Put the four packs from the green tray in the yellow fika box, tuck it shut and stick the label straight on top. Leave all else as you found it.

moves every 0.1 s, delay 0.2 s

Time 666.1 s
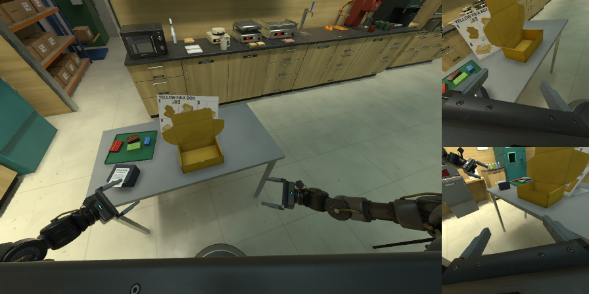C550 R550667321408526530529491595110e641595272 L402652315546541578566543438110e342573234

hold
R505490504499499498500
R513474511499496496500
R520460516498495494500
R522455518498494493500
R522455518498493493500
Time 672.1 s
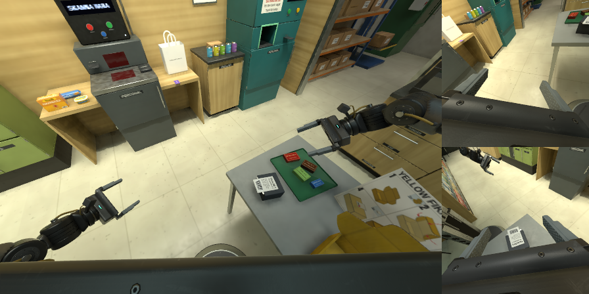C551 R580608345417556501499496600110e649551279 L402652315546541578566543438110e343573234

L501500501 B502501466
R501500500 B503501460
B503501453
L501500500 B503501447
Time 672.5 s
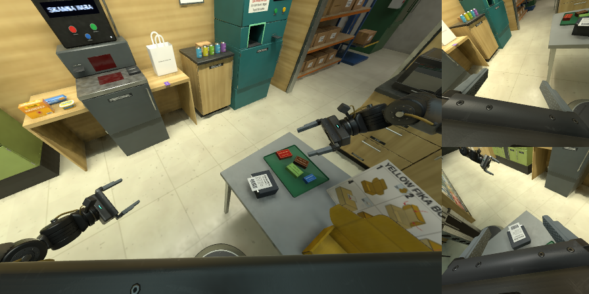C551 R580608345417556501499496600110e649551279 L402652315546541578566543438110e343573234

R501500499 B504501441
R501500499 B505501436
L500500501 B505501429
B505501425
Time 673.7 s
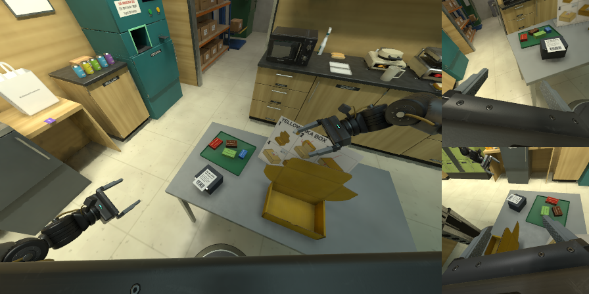C551 R580608344417556501499496600110e649551279 L402653315546541578566543438110e343574234

B507501410
B507501410
B507501412
B506501416
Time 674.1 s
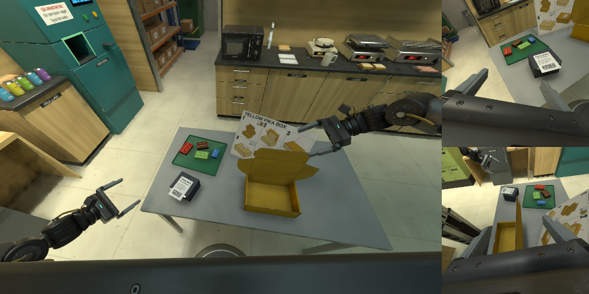C551 R580608344417556501499496600110e649551279 L402652315546541578566543438110e342574234

B506501420
B506501423
L499500499 B506501429
B505501433
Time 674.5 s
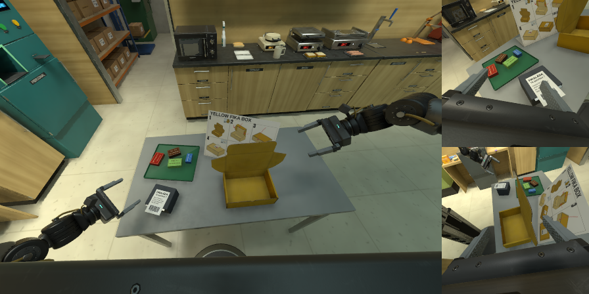C551 R580608344417556501499496600110e649551279 L402652315546541578566543438110e342574234

B505501438
L500500499 B505501445
B504502452
R499500501 B503502458
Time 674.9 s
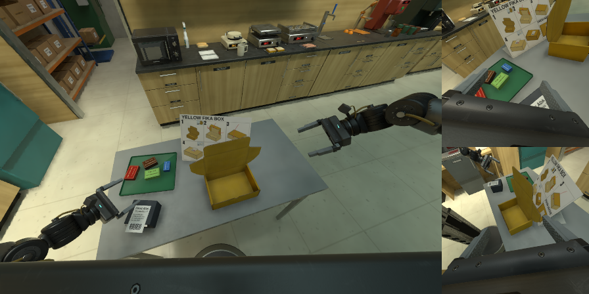C551 R580608344417556502499496600110e649551279 L402652315546541578566543438110e342574234

L499500499 B502502466
B502502474
B502502481
R498500500 B501502488
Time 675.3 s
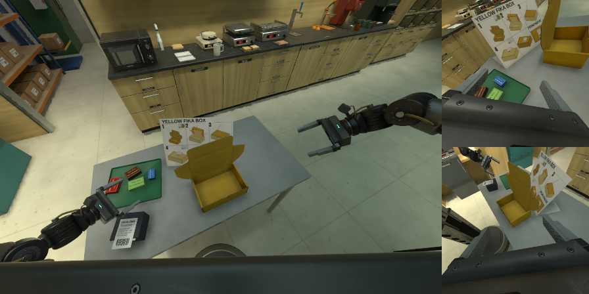C551 R580608344417556502499496600110e649551279 L402652315546541578566543438110e342574234

L499500500
hold
hold
hold
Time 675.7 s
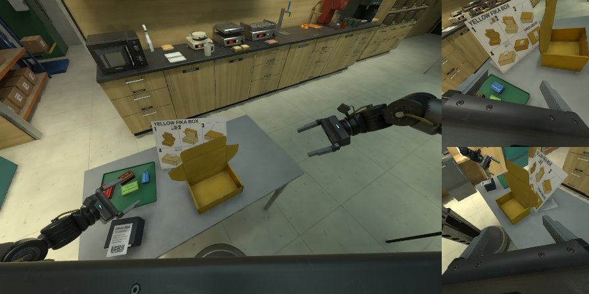C551 R580608344417556501499496600110e649551279 L402652315546541578566543438110e342573234

hold
L500500500
hold
R500499500
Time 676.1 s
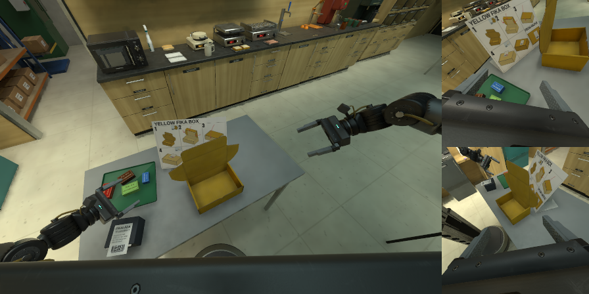C550 R580608345417556502499496600110e649551279 L402652315546541578566543438110e342573234

hold
hold
hold
L491509508494501503500 B500500500
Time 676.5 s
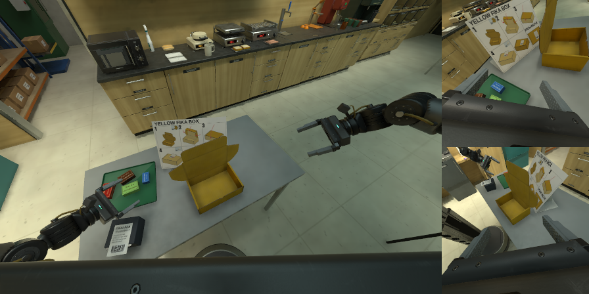C550 R580607345417556502499496600110e649551279 L402652315546541578566543438110e342573234

L481518517488503505492
L474523523484503507500
L474524522483503507482
L475523520483503508500
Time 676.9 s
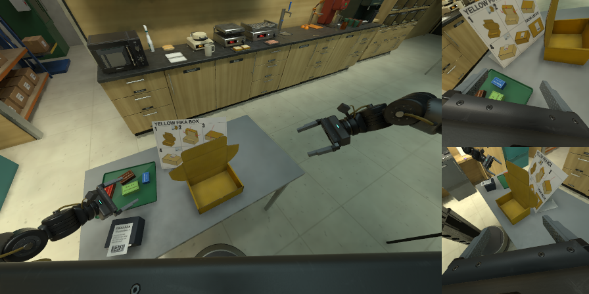C550 R580607345417556502499496600110e649551280 L397657319546551573563539433110e342572236

L475522519483503508490
L475521519484503508500
L475521518483503508491
L476521517483503508500
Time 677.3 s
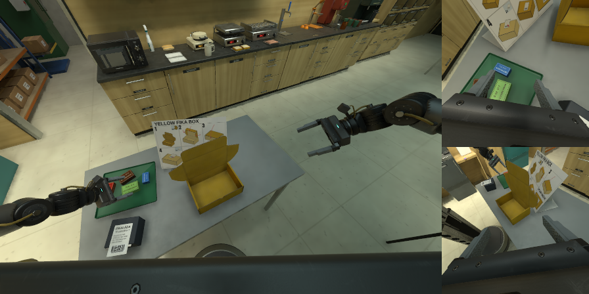C550 R580607345417556502499496600110e649551280 L387666327542571557556528422082e343574242

L478521516483503508500
L481520513483503508500
L484519511483504508500
L488517507483504508500
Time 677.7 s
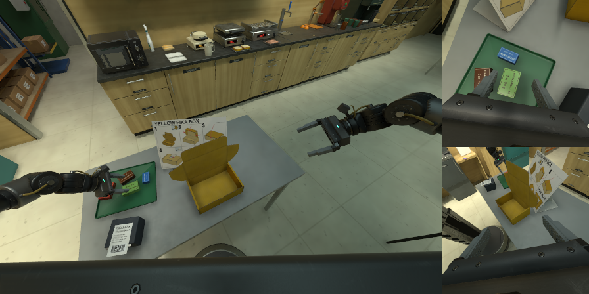C551 R580607345417556502499496600110e649551279 L377675334536585538551516415073e347581253

L492515504484503508500
L495509501489502506500
hold
hold
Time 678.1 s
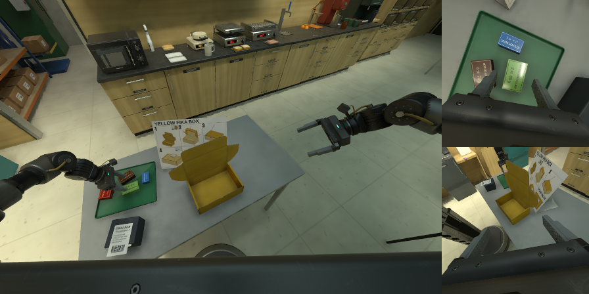C551 R580608345417556502499496600110e649551279 L373681337529594516546501411073e354586270

hold
hold
L502514499500500500507
L503527499500500500510
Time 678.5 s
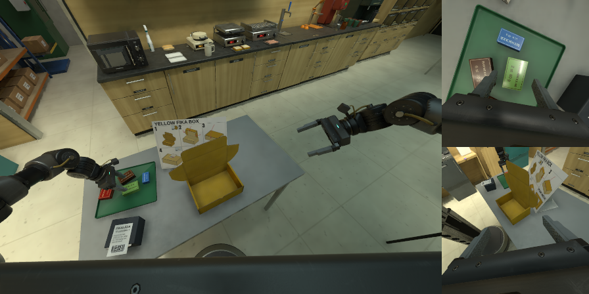C550 R580607345417556502499496600110e649551280 L373681337528595514546500411073e356587273

L503532498
L501528499
L500524499
L500521500
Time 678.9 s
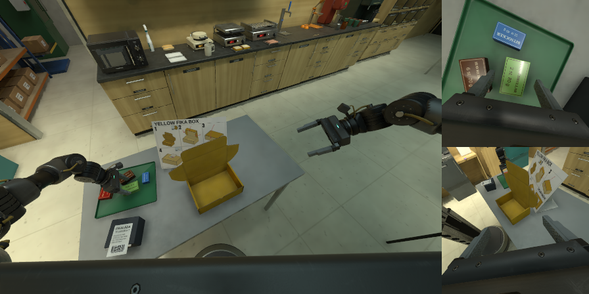C551 R580608345417556501499496600110e649551279 L373691336528595514546500411083e359591274

L500513500
hold
hold
L501499500500500500460
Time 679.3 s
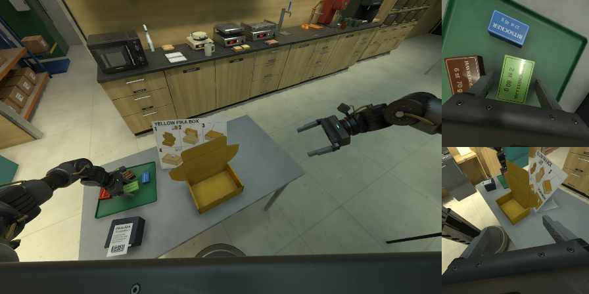C551 R580608345417556502499496600110e649551279 L373698336528595514546500411083e363596277

L500500500500500500460
L500500500500500500460
L500500500500500500462
hold
hold
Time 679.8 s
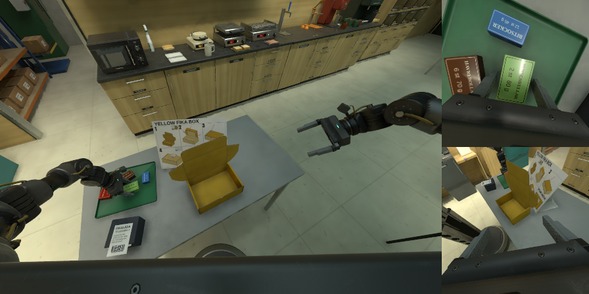C550 R580607345417556502499496600110e649551279 L373698336528595514546500411065e363596277

hold
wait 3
L502486499501499500500
L508473498501496500500
L523469492501490499500
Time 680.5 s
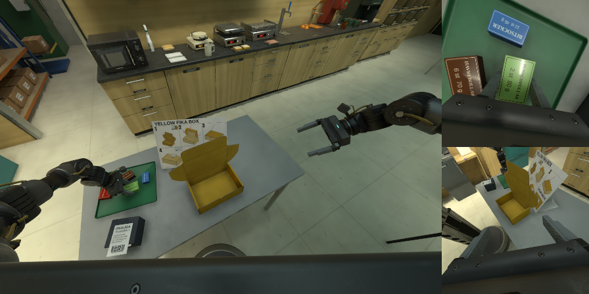C551 R580608345417556501499496600110e649551279 L374698336528595514546500411055e363596277

L542474487502485498500
L554480485502483498500
L557485486502484498500
L558489487501484498500
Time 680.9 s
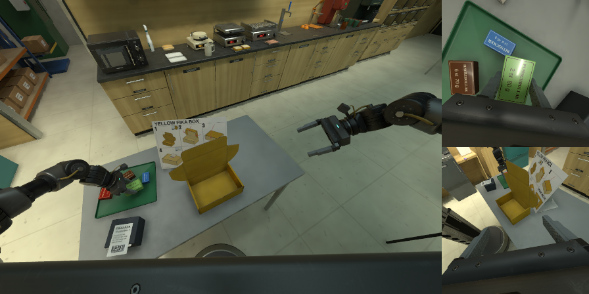C550 R580607345417556501499496600110e649551279 L385687333525595520559502419055e356591268

L558491487500484498500
L558492484499483499500
L555493480499482499500
L552492474499481499500
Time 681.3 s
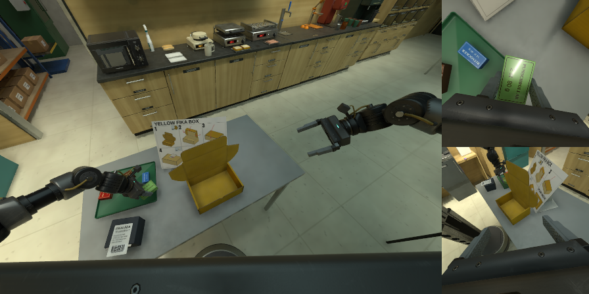C551 R580608345417556501499496600110e649551279 L408682327522594527576501434055e356594263

L548490472498481498500
L551487478498480498500
L554486490498480498500
L558486502498480499500e553514563
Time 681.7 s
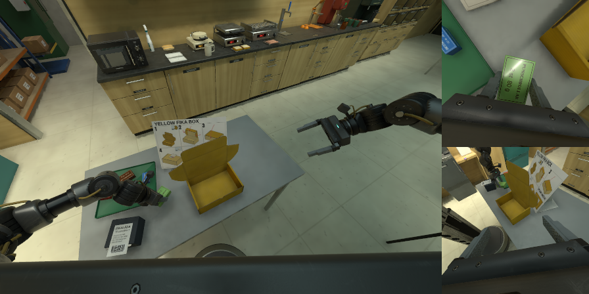C550 R580607345417556501499496600110e649551280 L428679317516594530590499456055e361602265

L558487510498480500500e564497582
L558489515498480500500e573474593
L556491518498480501500e581458591
L552493521498480502500e584454575
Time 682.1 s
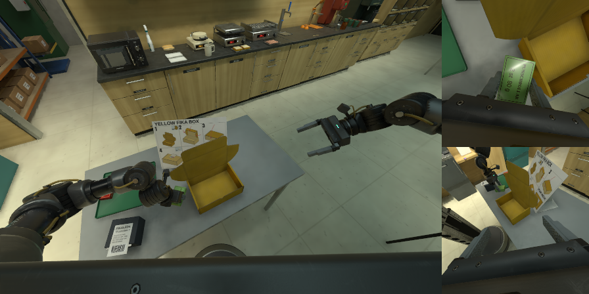C550 R580608345417556502499496600110e649551279 L452673318510594532598495483055e380608286

L552495523498480502500e585460555
L552498524498480501500e582465538
L552499526499480501500e579467526
L551501527499480501500e576469516
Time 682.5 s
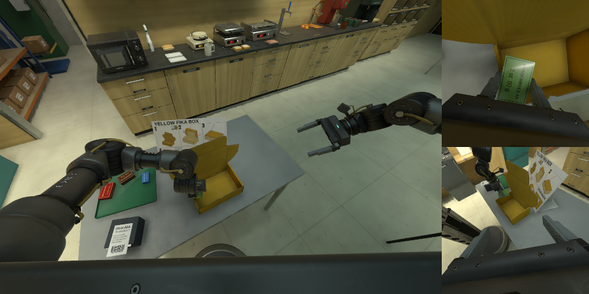C551 R580607345417556501499496600110e649551279 L473671326500595531599497510055e412592316

L550504528499480501500e576472507
L543505526500483501500e566481499
L533505521501486502500e550493493
L518503512e529500494
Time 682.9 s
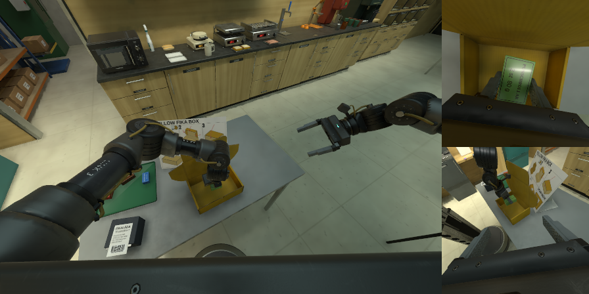C551 R580608345417556502499496600110e649551279 L493673337489595528593499537055e444580323

L505501504500497500500
hold
hold
L500500499
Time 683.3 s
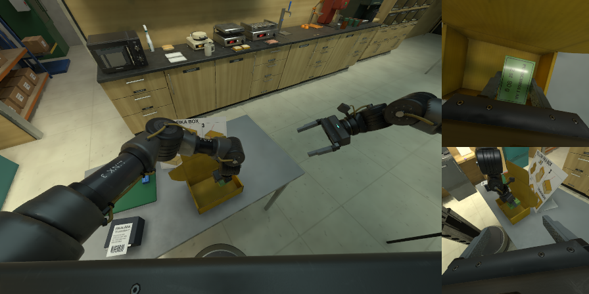C551 R579607345417556501499496600110e649551279 L500674341485595527589500546055e457578321

hold
hold
L501500499
hold
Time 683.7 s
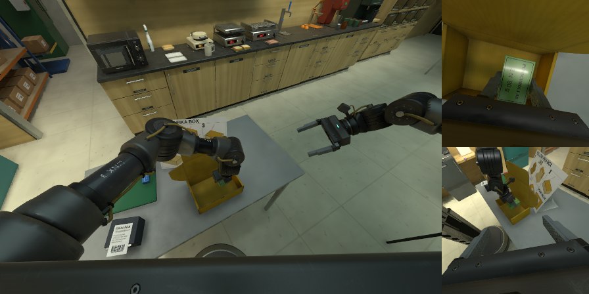C551 R580607345417556501499496600110e649551279 L500674341486595527589500546055e457578321

hold
hold
hold
L500516502
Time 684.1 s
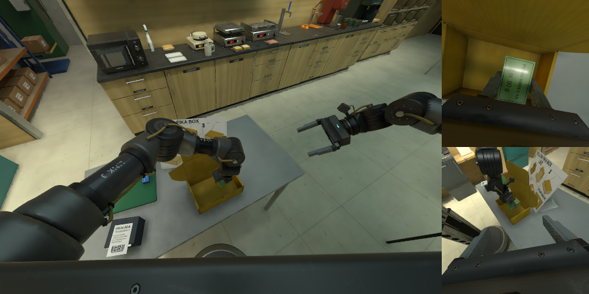C551 R580607345417556501499496600110e649551279 L500674341486595527589500546055e458578321

L499532503
L498543504
L498540504
L499533503
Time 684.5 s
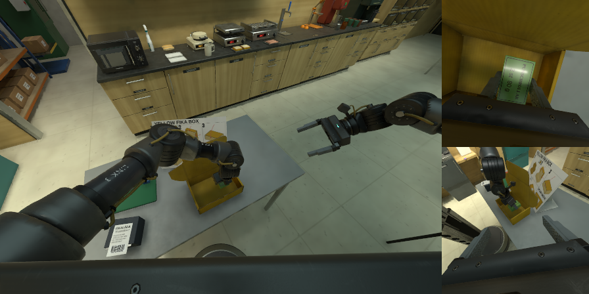C550 R580607345417556502499496600110e649551279 L500682342485595527589501546055e459582320

L500523501
L500517500e502515492
L500514500501500500511e500514492
L499509500
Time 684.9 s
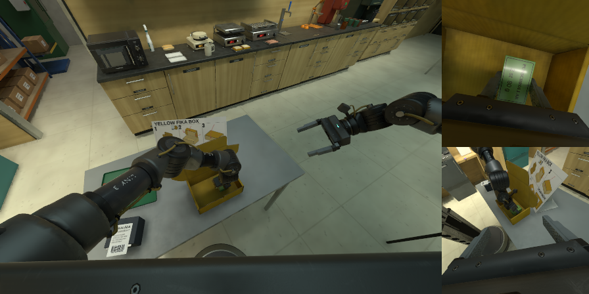C551 R580607345417556502499496600110e649551279 L500694343486595527589500546055e461591315

hold
L500500500
hold
hold
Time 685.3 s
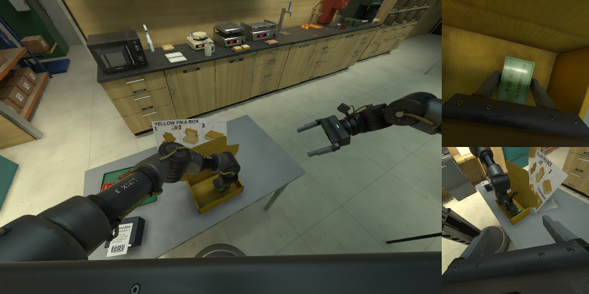C551 R580608345417556501499496600110e649551279 L500698343485595528589500546066e462595313

hold
hold
L498500500
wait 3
L501482500
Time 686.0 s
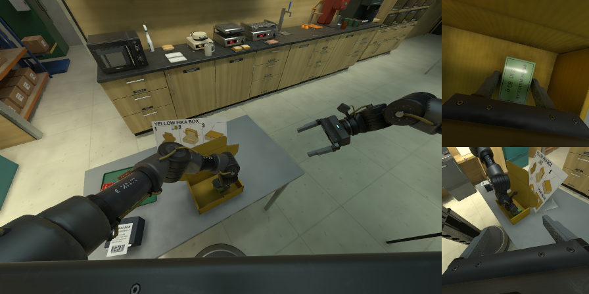C551 R580608345417556501499496600110e649551279 L499698343486595528589500546066e461595313

L501465499500501500500
L497453495500502500500
L489454489501503500500
L473463484502504500500e466473518
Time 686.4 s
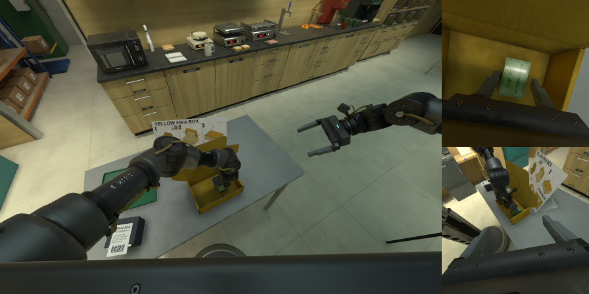C551 R580608345417556501499496600110e649551279 L500689343486595528589500545066e459591316

L457476479502505500504e459473517
L445486478501505500500e457471515
L443490479501504500506e455478510
L441492481501503500500e451485505
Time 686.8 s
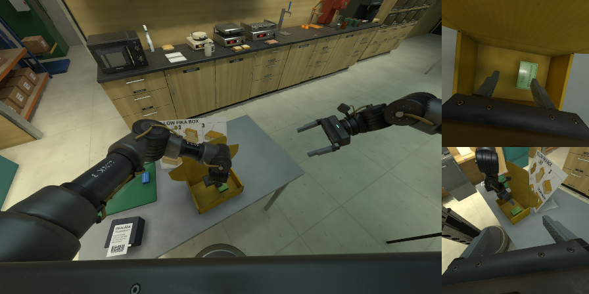C550 R580608345417556501499496600110e649551279 L488676336488594532592498540066e447581323

L442494482500503500500e448491500
L441496485500503501500
L441497487500503501504
L440497488500502500500
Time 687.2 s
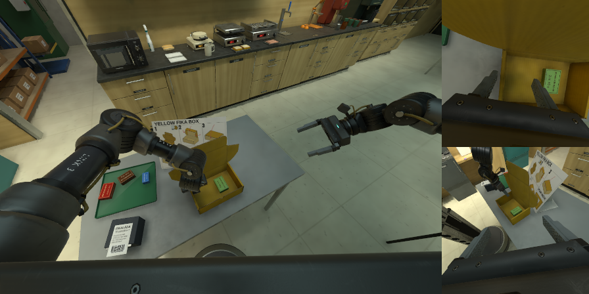C551 R580608345417556501499496600110e649551279 L465673329490594534593497535072e427574325

L442498490500502500500
L441499491500502500500
L440500493500502500503e423501460
L440500494501502500500e423499452
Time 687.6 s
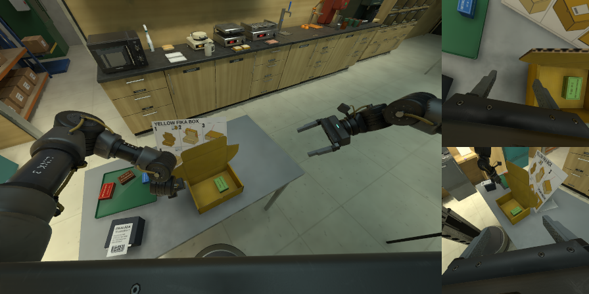C551 R580608345417556501499496600110e649551279 L442672325491594534595497532076e403572321

L440501496501502500500
L441501498500502500500e438494444
L440502499500502500504e442496438
L440502501500503500500
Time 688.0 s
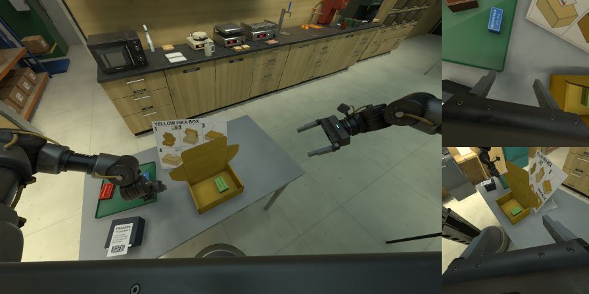C550 R580608345417556501499496600110e649551279 L418672323492593535595497530079e374571304

L440503502
L440503504501502500500
L441504505501502500500
L442504507500502500500
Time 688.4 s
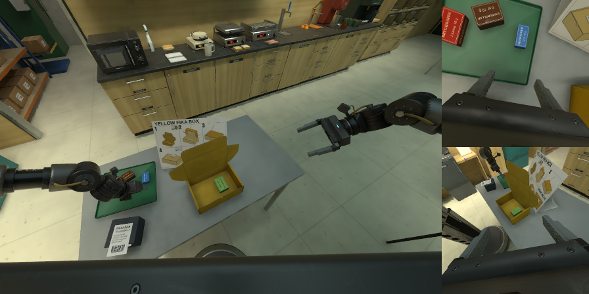C550 R580607345417556502499496600110e649551279 L394673323493593535596498527083e354568281

L442505509500502500503
L441506510500502501500e494494487
L442507511499502501500
L444506513499502501500
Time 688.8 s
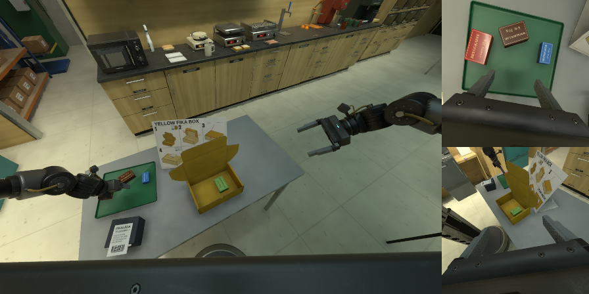C550 R580607345417556502499496600110e649551279 L370675326493593535597498524086e347565268

L446507514
L454507513499502501500
L465507511499503501500
L481504507499502501500
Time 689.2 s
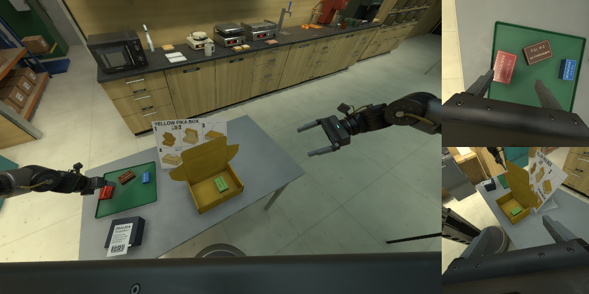C551 R580607345417556502499496600110e649551279 L348678331494594534598499522086e347565267

L492501503
hold
hold
hold
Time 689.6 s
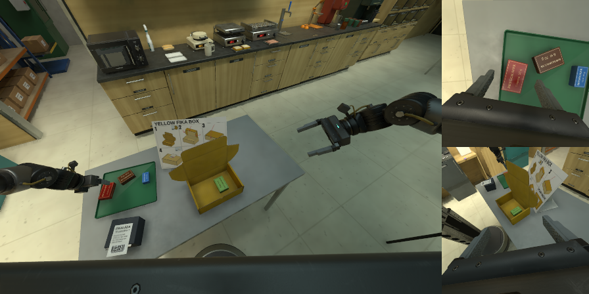C551 R580607345417556501499496600110e649551279 L340679334494594533598500520086e348566269

hold
L502514500500501501500
L503527499500503501500
L503533498
